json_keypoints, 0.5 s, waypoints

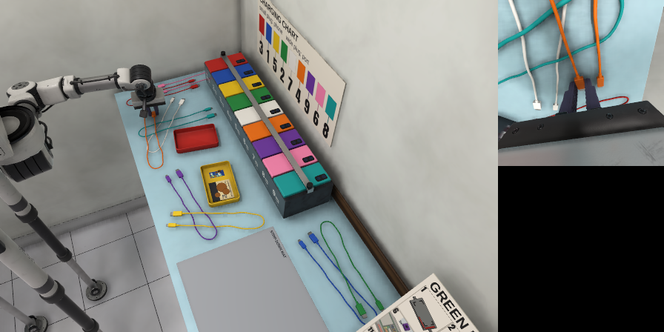R 646 280 815, 11 28 -95, -94 34 -1, 15. Base. Camera 372 -816 1799, 34 53 -78, 84 -55 -1
{"arm": {"points": [633.0, 246.3, 929.1, 662.9, 273.9, 814.9, 629.8, 285.8, 814.5]}, "base": [0.0, 0.0, 0.000]}

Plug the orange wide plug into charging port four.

{"arm": {"points": [632.5, 239.1, 1011.6, 660.5, 265.2, 897.4, 642.7, 275.1, 897.1]}, "base": [0.0, -0.1, 0.000]}
